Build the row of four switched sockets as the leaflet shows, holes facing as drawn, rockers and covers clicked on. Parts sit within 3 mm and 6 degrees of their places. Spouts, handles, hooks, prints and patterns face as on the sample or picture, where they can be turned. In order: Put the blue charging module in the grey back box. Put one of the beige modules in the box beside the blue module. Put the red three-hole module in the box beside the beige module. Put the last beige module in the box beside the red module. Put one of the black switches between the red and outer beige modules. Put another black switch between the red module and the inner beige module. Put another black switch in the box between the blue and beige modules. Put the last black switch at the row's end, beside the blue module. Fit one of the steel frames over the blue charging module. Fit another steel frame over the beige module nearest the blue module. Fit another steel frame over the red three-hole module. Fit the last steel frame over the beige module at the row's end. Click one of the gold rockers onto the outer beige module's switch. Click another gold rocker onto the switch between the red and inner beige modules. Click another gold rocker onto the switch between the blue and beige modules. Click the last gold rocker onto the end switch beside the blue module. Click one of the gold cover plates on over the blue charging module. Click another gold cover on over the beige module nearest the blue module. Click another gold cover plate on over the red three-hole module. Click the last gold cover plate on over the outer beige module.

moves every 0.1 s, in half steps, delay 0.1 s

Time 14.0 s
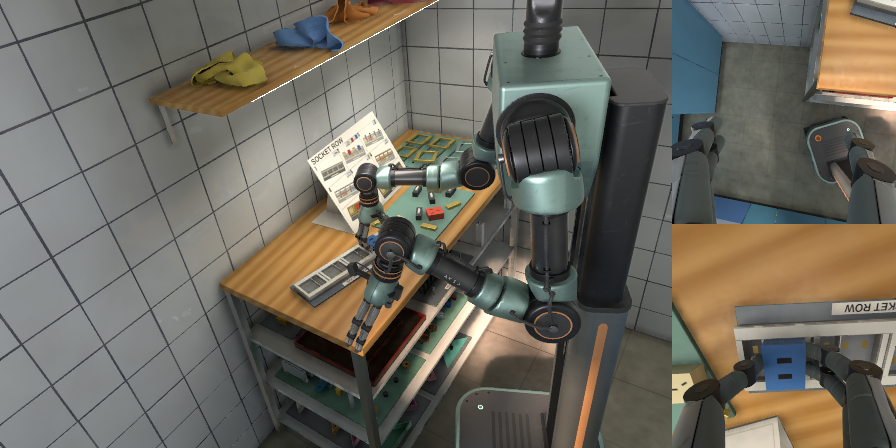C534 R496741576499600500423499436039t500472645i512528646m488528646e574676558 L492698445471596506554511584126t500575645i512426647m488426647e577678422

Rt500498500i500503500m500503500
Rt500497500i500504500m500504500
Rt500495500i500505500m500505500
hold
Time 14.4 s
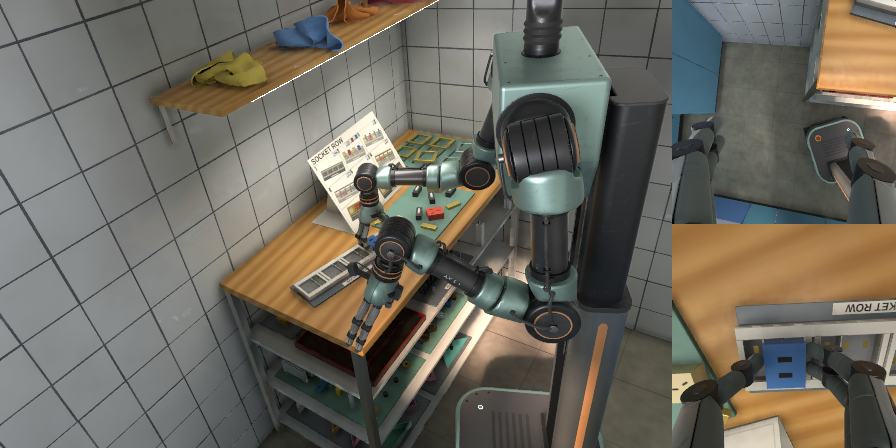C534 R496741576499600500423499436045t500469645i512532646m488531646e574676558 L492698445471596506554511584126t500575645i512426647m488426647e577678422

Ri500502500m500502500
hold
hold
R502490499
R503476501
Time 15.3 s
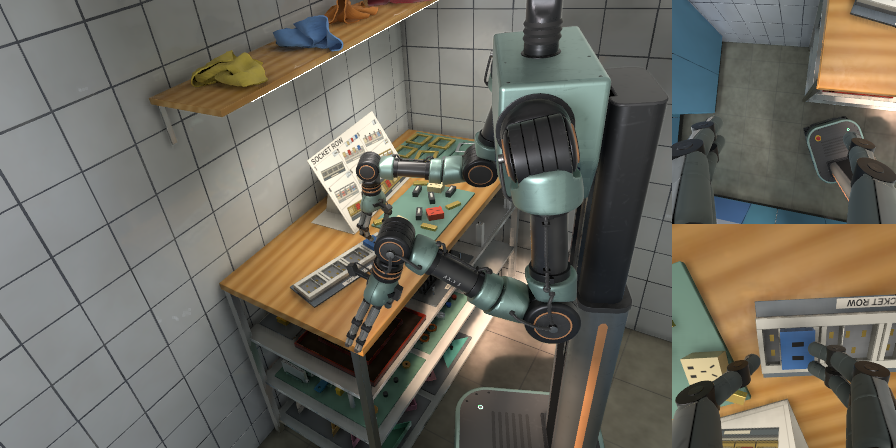C534 R500733581499600500423499436052t500465645i512534646m488534646e577676561 L492698445471596506554511584126t500575645i512426647m488426647e577678422

R570486588500486500500
R570494588499486498500
R570498588499486498500
R569498587500486500500
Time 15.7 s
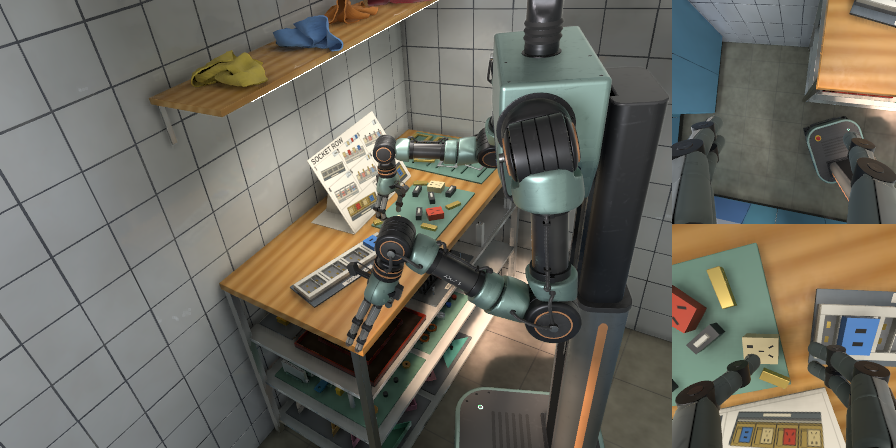C534 R514730600500600500429500429052t500465645i512534646m488534646e590673579 L492698445471596506554511584126t500575645i512426647m488426647e577678422

R569498587500486500500
R570498588500486500500
R568498585500486500500
R569498587500486500500
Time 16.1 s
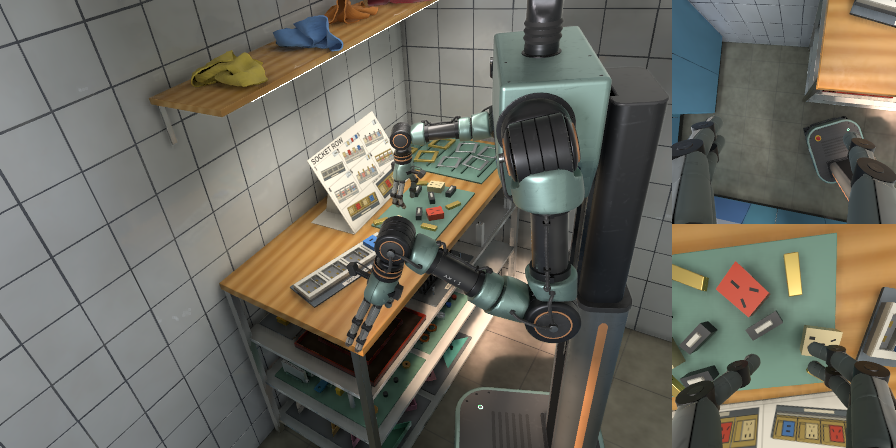C534 R529731618500600500437500422052t500465645i512534646m488534646e604661597 L492698445471596506554511584126t500575645i512426647m488426647e577678422

R570498588500486500500
R570498588502488499500
R568498585502488499500
R569500582500486500500
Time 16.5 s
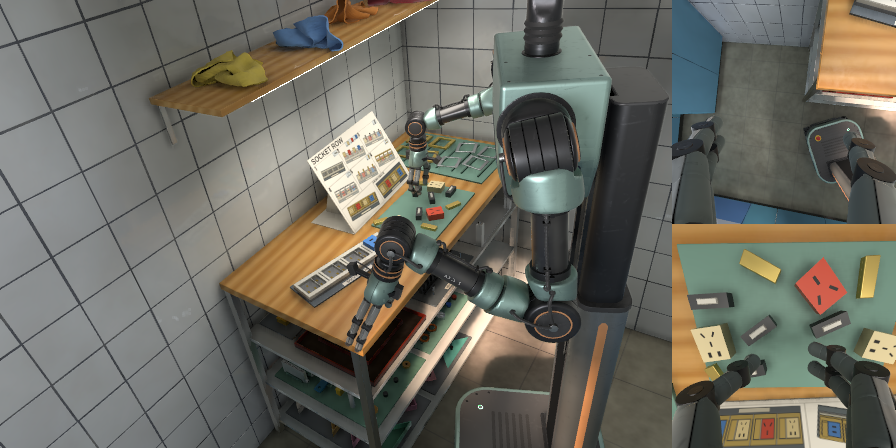C534 R543731637500600500445500416052t500465645i512534646m488534646e612646610 L492698445471596506554511584126t500575645i512426647m488426647e577678422

R565506577500488500500
R559518571502492499500
R542526552502494499500
R526528528
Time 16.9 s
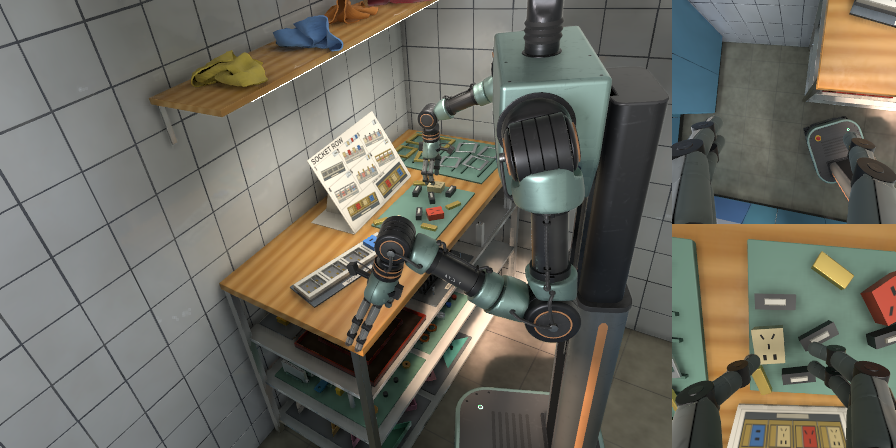C534 R557734654501600500452500412052t500465645i512534646m488534646e615637615 L492698445471596506554511584126t500575645i512426647m488426647e577678422

R513522512
R505514502
R502506499
hold
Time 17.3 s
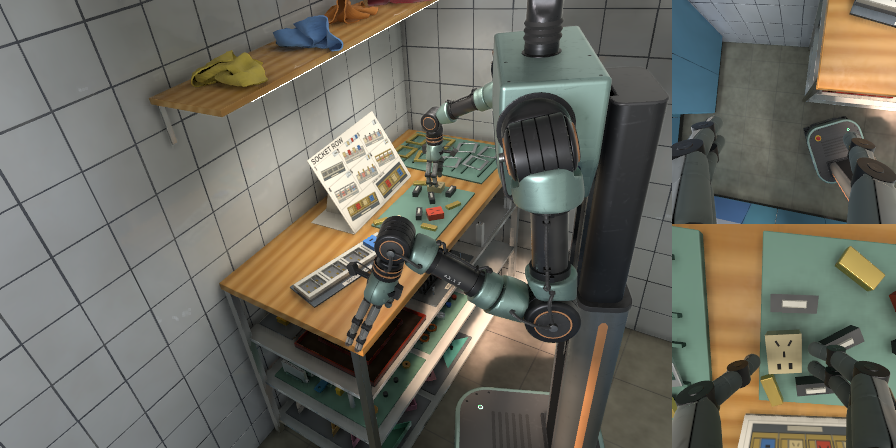C534 R559738657501600500453500412052t500465645i512534646m488534646e613641613 L492698445471596506554511584126t500575645i512426647m488426647e577678422

hold
hold
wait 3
R500496496
hold
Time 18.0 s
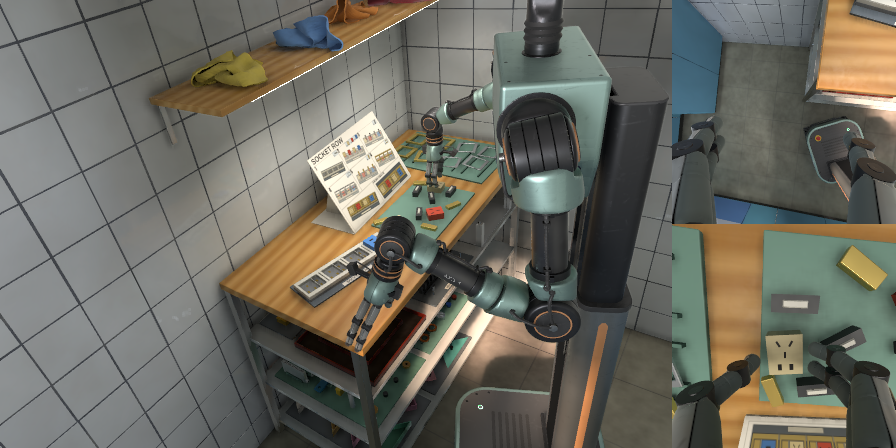C534 R559738657501600500453501412052t500465645i512534646m488534646e613642612 L492698445471596506554511584126t500575645i512426647m488426647e577678422

hold
hold
R502510495499500503500
R502522495
R501528497
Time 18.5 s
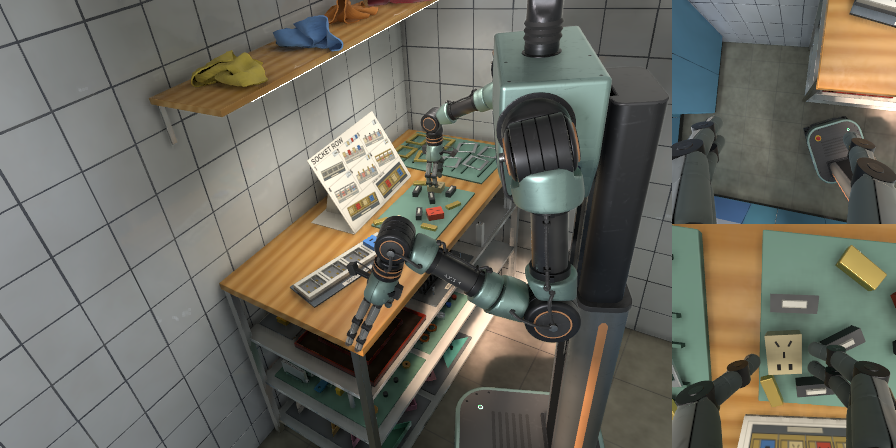C534 R559739657500600500453500412052t500465645i512534646m488534646e613642612 L492698445471596506554511584126t500575645i512426647m488426647e577678422

R500522500
R501514497
R501502497
hold
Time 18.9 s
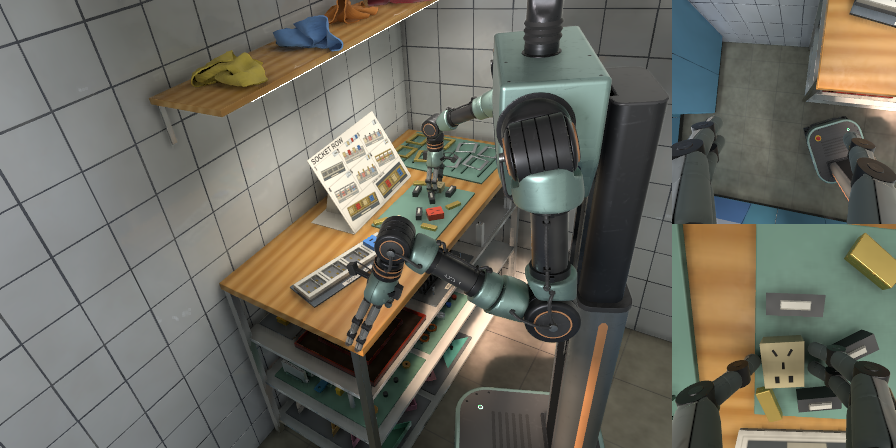C534 R559744656500600500453499412052t500465645i512534646m488534646e610647610 L492698445471596506554511584126t500575645i512426647m488426647e577678422

hold
Rt500508500i500492500m500492500
Rt500502500i500498500m500498500
Rt500508499i500494499m500494499
Rt500505500i500495500m500495500
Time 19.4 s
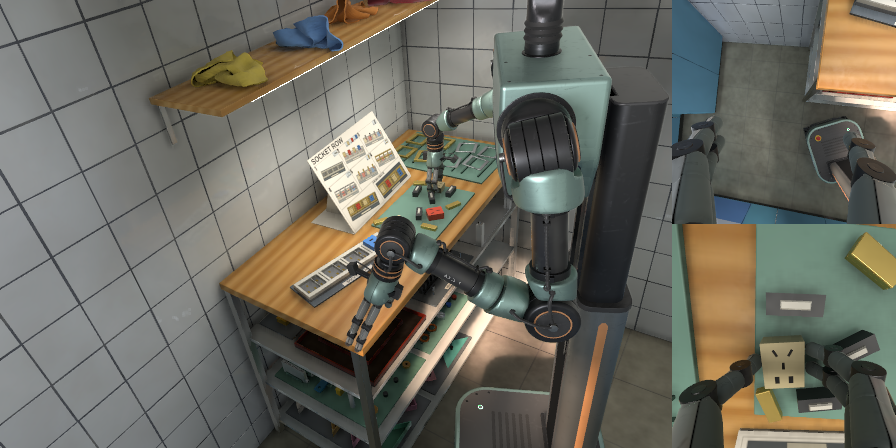C534 R559744656500600500453500412044t500469645i512530647m488530647e610647610 L492698445471596506554511584126t500575645i512426647m488426647e577678422

hold
Rt500502500i500498500m500498500
Rt500510497i500493498m500493498
Rt500518494i500487496m500487496
Rt500520493i500486496m500486496
Rt500520493i500485496m500485496
R501488497
R500474496t500519494
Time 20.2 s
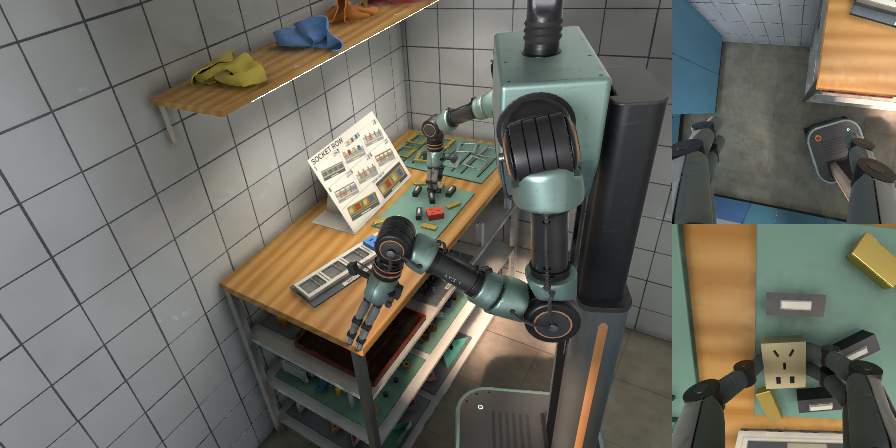C534 R559744656500600500453500412038t500472645i512528646m488528646e610647610 L492698445471596506554511584126t500575645i512426647m488426647e577678422

R493456488
R480438471500502500500
R462440448500504500500
R446458429500506500500
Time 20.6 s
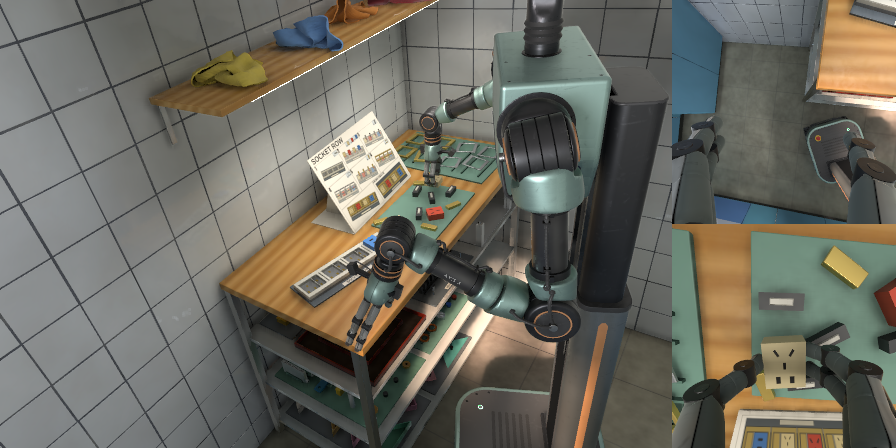C534 R555735653500600500452500412038t500472645i512528646m488528646e614640613 L492698445471596506554511584126t500575645i512426647m488426647e577678422

R433474419498510501500
R429488414498512501500
R429496414500512500500
R431498413500510500500
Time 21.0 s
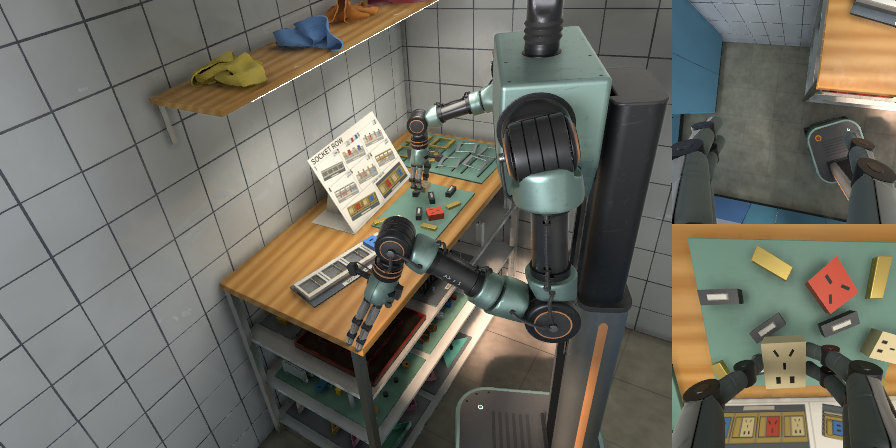C534 R541731636499600500446500416038t500472645i512528646m488528646e613644611 L492698445471596506554511584126t500575645i512426647m488426647e577678422

R431496413500510500500
R432496415500512500500
R428496412500512500500
R429496414500510500500
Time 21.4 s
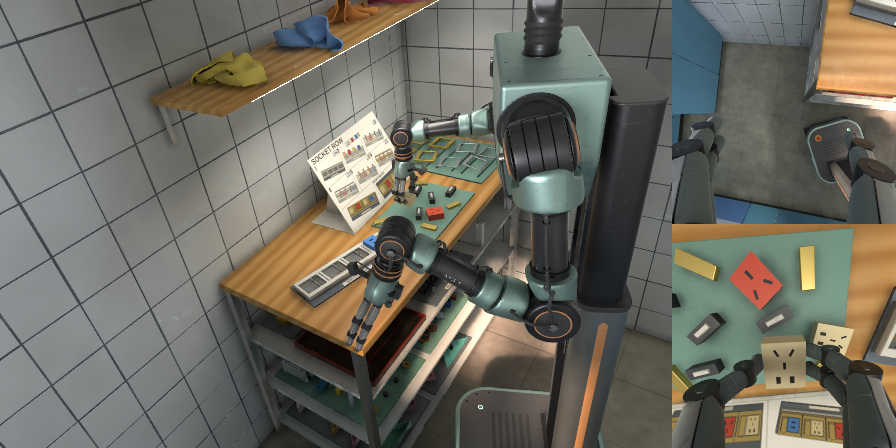C534 R526730618500600500439500421038t500472645i512528646m488528646e604660599 L492698445471595506554511584126t500575645i512426647m488426647e577678422

R432496415500510500500
R432498415500512500500
R431498413500512500500
R432498415500510500500
